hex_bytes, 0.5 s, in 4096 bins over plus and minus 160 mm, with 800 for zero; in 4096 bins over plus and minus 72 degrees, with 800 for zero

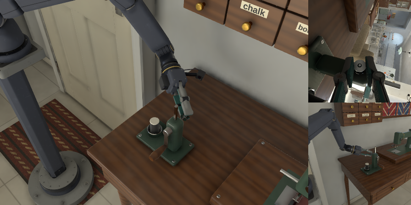R 89 650 569, 26 30 -92, 23 -94 -24, 19. Camera 767, 0 73 68, 100 1 0

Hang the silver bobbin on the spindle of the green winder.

77480084A800800800E5C
